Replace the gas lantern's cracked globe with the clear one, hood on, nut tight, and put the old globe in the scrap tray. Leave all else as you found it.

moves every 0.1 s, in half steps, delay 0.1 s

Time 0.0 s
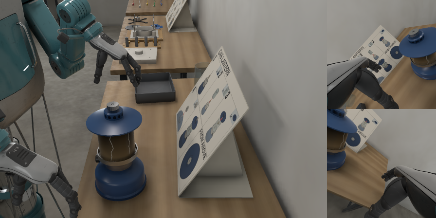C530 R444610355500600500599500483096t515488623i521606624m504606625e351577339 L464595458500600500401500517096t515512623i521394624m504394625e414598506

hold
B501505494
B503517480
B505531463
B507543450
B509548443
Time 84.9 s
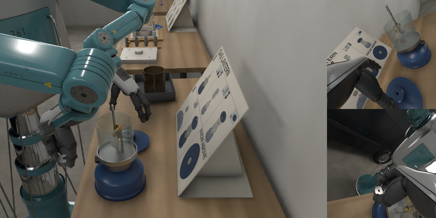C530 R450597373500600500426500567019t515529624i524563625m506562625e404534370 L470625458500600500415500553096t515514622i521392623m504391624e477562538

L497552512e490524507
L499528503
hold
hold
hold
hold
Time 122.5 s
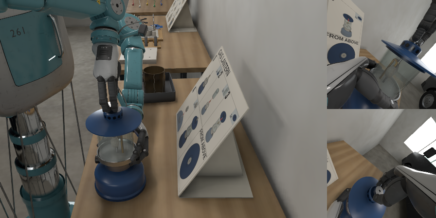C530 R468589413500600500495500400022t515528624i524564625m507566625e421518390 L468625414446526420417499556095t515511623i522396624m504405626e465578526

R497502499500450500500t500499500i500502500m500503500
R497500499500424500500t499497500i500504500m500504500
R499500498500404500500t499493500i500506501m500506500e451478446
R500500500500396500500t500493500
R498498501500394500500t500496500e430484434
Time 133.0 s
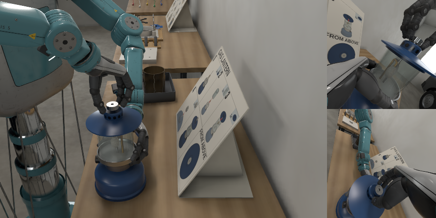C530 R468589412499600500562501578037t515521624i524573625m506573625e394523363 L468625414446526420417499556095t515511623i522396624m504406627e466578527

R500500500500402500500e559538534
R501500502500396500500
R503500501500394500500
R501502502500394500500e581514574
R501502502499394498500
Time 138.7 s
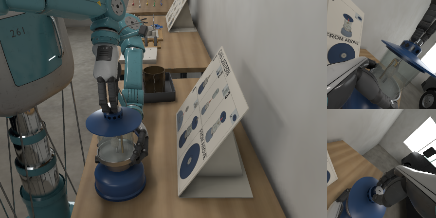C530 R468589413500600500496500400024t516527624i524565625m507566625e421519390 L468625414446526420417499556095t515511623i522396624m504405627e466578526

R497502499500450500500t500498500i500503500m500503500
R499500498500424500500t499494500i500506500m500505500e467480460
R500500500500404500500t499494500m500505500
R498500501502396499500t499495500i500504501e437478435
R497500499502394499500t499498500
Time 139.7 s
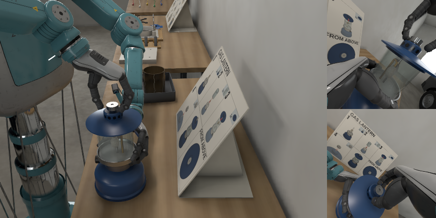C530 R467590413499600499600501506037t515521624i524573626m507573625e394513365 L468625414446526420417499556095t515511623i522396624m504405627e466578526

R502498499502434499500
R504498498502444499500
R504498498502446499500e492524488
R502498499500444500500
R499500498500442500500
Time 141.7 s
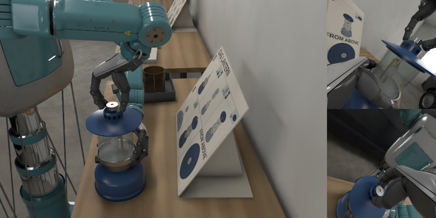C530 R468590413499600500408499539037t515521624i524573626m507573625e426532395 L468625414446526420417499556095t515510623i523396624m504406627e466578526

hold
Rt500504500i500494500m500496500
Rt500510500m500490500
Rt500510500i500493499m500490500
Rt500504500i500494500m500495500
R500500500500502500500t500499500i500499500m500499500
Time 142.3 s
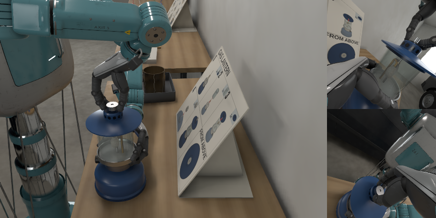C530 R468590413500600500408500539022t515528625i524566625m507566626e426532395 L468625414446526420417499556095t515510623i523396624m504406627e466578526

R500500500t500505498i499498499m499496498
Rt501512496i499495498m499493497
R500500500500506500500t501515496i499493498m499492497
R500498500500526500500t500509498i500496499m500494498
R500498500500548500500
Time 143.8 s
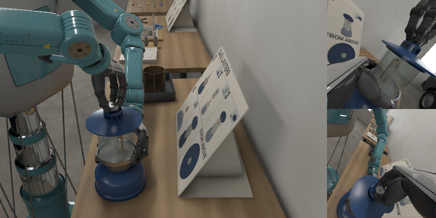C530 R468590413499600500557501582019t516531624i524564625m506565625e393522363 L468625414446526420417499556095t515510623i523396624m504406627e466578527

R503500496499562498500e491432509
R501500497500558500500
R499500498500556500500e502460513
R501500497500554500500e494500496
R501500497499552498500e494530487
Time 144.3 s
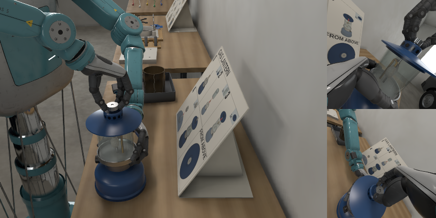C530 R468590413499600500591501541019t516530624i524564625m506565625e392511365 L468625414446526420417499556095t515510623i523396624m504406627e466578526

R501500497500562500500e505544491
R501500497500582500500
R501500497499598498500
R501500497497606499500t499512496
R501500497498608501500e575502553
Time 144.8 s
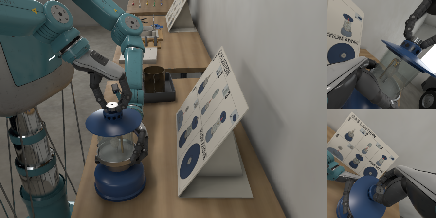C530 R468590413500600501596500471019t516530624i524564625m506565625e401518368 L468625414446526420417499556095t515510623i523396624m504406627e466578526

R501500497500608500500
R499500498498606501500e571498568
R498500496498606501500
R499500498498598501500e554512560
R497500499498580501500e540506550
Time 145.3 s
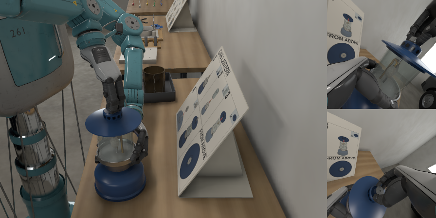C530 R468590413500600501528501404019t515529624i524563624m506564625e418520385 L468625414446526420417499556095t515510623i523396624m504406627e466578526

R497500499498556501500e523492538
R497498499498528501500
hold
hold
R500500500500500500500
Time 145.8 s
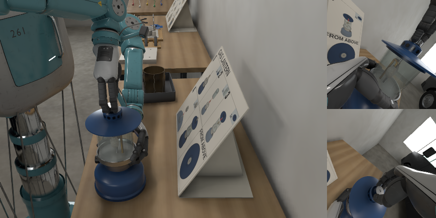C530 R468590413500600500494500400019t515529624i524563624m506564625e422519390 L468625414446526420417499556095t515511623i523396624m504406627e466578526

hold
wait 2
Ri499496499m500494497
R497498499t500506499i499498500m500497499
R496498497502496499500t500499500i500501500m499500500
Rm500501500
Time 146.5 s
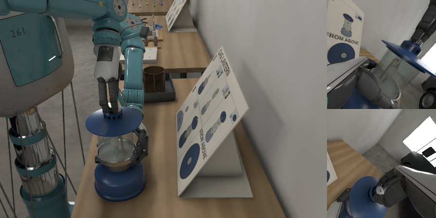C530 R468590413500600500493500400021t515529624i524563625m507565625e422519390 L468625414446526420417499556095t515511623i523396624m504406627e466578526

R497500499500492500500t500499500i500502500m500502500
R498500501500474500500t499499500i500502500m500503500
R500500500500450500500t499498500i500503500m500504500
R499500498500424500500t499494500i500506500m500506500
R497500499500406500500i500506500e450474444
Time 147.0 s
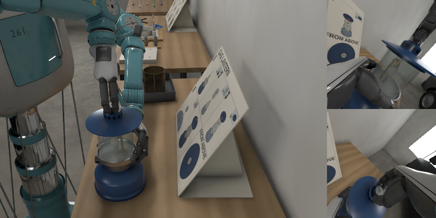C530 R468590413500600500520500402028t515525624i524567625m506569625e417517385 L468625414446526420417499556095t515511623i523396624m504406627e466578526

R497500499502398499500t500497500
R498500501502396499500i500503500
R498500501500396500500e426494436
R500500500500396500500
R500500500503398501500e431494454
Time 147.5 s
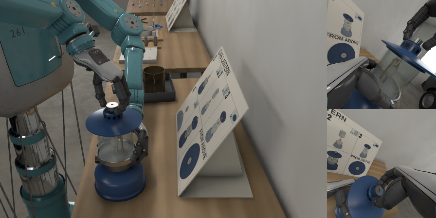C530 R468590413500600499591500459037t515521624i524573625m506573625e400514369 L468625414446526420417499556095t515511623i523396624m504406627e466578526

R499500498503402501500
R501498497502416499500e466484485
R502498499502434499500e487476500
R502498499502444499500
R504498498500446500500e495510494 Lt501488502
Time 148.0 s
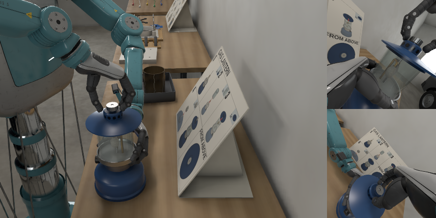C530 R467590413499600500594501534037t515521624i524573625m506573625e392510365 L468625414446526420417499556095t515511623i523396624m504406627e466578526

R504500498500444500500e494550483
R500500500500442500500e494578478
R500500500500440500500e500582487
R499500498500428500500e515586499
R499502498500410500500
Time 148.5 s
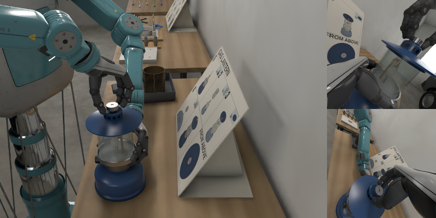C530 R468590413500600500563501577037t515521624i524573625m506573625e393528362 L468625414446526420417499556095t516511623i523396624m504406627e466579527

R500502500502410499500
R502498504502426499500
R501500502500452500500
R500500500
hold
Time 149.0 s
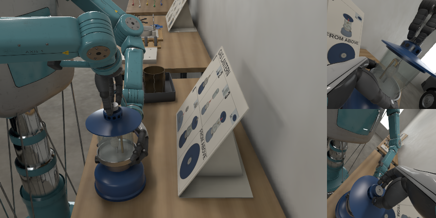C530 R468590413500600501506499600037t515521624i524573625m506573625e403535369 L468625414446526420417499556095t516511623i523396624m504406627e466579527

hold
Ri500501500
Rt501506500i500495500m500494500
Rt501511500i500490500m500489500
Rt500511500i500490500m500488500
R498502501t500509500i500490500m500498500
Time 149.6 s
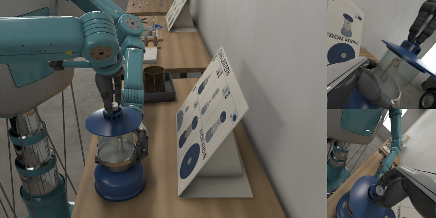C530 R468590413500600500506500600023t515528624i524567625m506566626e403535369 L468625414446526420417499556095t516511623i523396624m504406627e466579527

Rt500505498i499500500m500497498
R499502498500502500500t502518493i498495497m499492495
Rt503529487i497489495m499485493
Rt502523492i498490497m500488495
Rt501519493i499492497
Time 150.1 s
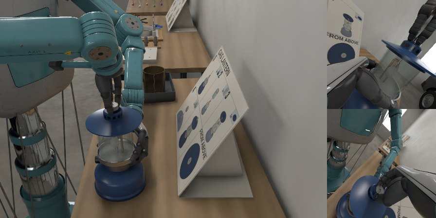C530 R468590413500600501507499600019t516532623i523565624m506565625e403535368 L468625414446526420417499556095t516511623i523396624m504406627e466579527

R501500502500506500500
R498500501500526500500m499489496
R498500501498550501500i499492498e464484475
R500500500498574501500
R500500500499590498500
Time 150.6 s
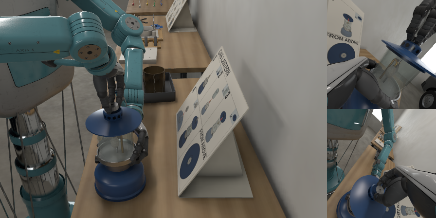C530 R468590413499600499540501592019t515531623i524565624m506565625e396532364 L468625414446526420417499556095t516510623i523396624m504406627e466578527

R500500500501588497500t502521492m500488495e453458476
R500500500502578499500t503526490i498489497m500485494
R500500500500572500500t504529487i498488496m499484493
R500500500501570502500e492496497
R500500500500574500500
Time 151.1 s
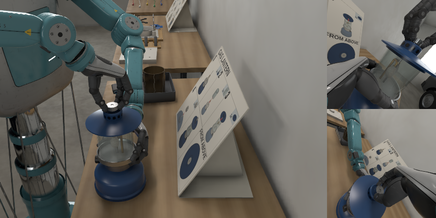C530 R467590413500600500590500543018t515532623i524564624m506565625e389525361 L468625414446526420417499556095t516510623i523396624m504406627e466578526

R501500497500578500500
R501500497500580500500
R503500496500582500500 Lt499488502m502502499
R503500496500582500500
R501500497500582500500t508528488m500483493e558502536
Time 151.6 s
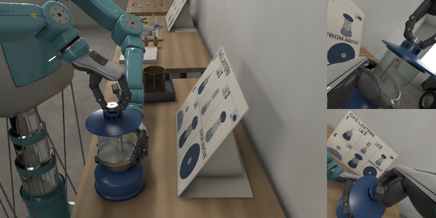C530 R467590413500600501596500472017t511533623i525563624m505565625e397528364 L468625414446526420417499556094t515510623i523396624m504406626e466578527

R503500496498570501500
R501500497498550501500
R500500496498534501500
R500500496498530501500t513528488
R500500496500530500500e524492522
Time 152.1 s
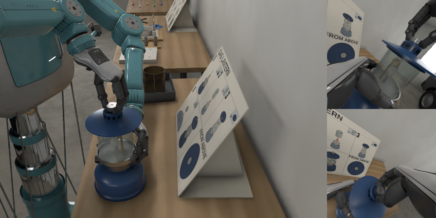C530 R468590413501600500575499434016t509533622i525562624m506565625e406528371 L468625413446526420417499556094t515510623i523396624m504406626e466578526

R499500498501528502500
R500500496499528503500
R500500496501530502500t515528487i496490496m500483492
R498500496500530500500e518498518
R498500496500528500500
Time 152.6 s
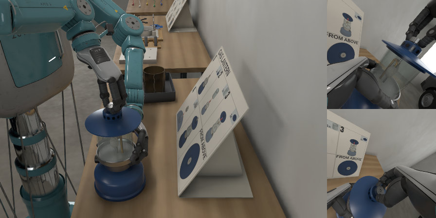C530 R468590414501600500557500418017t509532623i525562624m507565625e411527376 L468625413445526420417499556094t515510623i523396624m504406626e466578526

R500500496499528503500t516529487
R500500500500492500500 L500500500500500500500
hold
hold
hold
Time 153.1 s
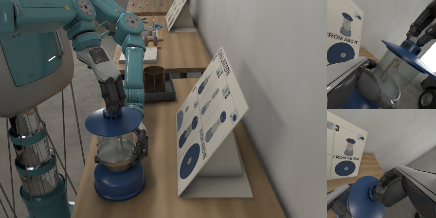C530 R468590414502600500557499418018t516531623i524564624m507564624e411528376 L468625414445526421418498557094t515510623i523396624m504406626e466577526

hold
R500500500500500500500
hold
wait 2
Rt506521492i498491497m499489496 Lt501492502i497517503m502501500
R502498499501502502500t502506498i499497499m500497499 Lt500498500i499505501m501500500
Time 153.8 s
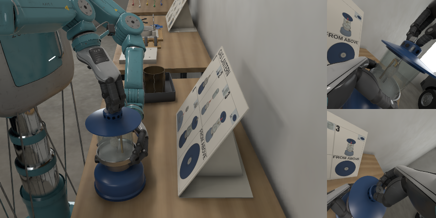C530 R468590414502600500557499418018t516531623i524564624m506564624e411528376 L468625414445526421418498557095t515511623i523396624m504406626e466577526

Rt500499500i500501500m500501500 Lt500501500i500499500m500499500
R502496499t501499500i500502500m501501500 L501498502t500501500i500499500m500498500
R500484500t501499500i500502500m500502500 L507496510t500501500i500499500m500497500
R499468503t501499500i500502500m500502500 L516492523t500501500i500499500m501497500
R494448505t500493500i500506501m500506500 L528486540t501504499i499497499m501491500
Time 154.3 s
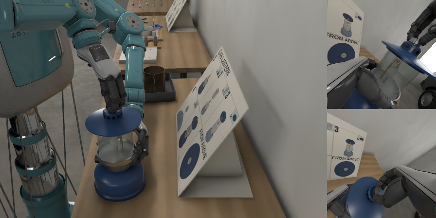C530 R468587413501600500556499417024t516528623i524566624m506567625e411526376 L469624416445526421418498557096t514513622i523393623m503402626e467577528

R486434509t499490500i500509501m500508500 L537482553t501507497i499493497m501484497
R468426516t499492501e489444501 L545476565t501510495i498489494m502479491
R451426522i499503500e483416506 L546476571t500507495i499493495m501487492
R452438521e480416510 L542460564t500503497m500495496
R463458516e483438511 L535452554m500501500
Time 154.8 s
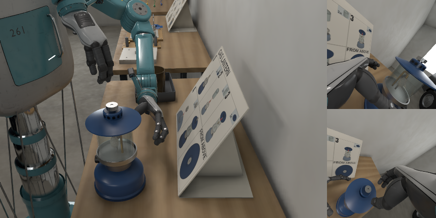C530 R459568418502600500556499417041t515518624i524575625m506575625e407510376 L480617432446526420417499556096t515524617i522383618m505381618e474567542

R480478510 L527452538
R493494504 L518464523
Ri500501501 L507482510
hold
L500500500
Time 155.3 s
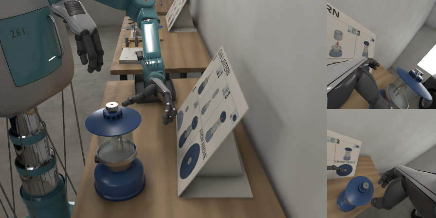C530 R456566419501600500556499417042t515518624i524576626m506575625e406506377 L484609438445526420417499556096t515523617i522383617m505383619e477560548

hold
hold
hold
hold
hold
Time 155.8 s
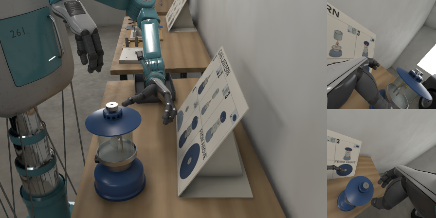C530 R456566419501600500556499417042t515518624i524576626m506575625e406506377 L485609438445526420417499556096t515523617i522383617m505383619e477560548

hold
hold
hold
hold
hold
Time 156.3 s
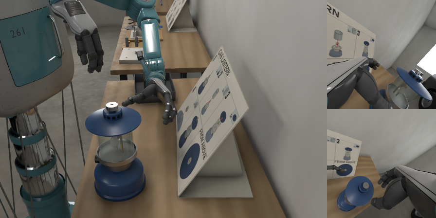C530 R456566419501600500556499417042t515518624i524576626m506575625e406506377 L485609438445526420417499556096t515523617i522383617m505383619e477560548

done
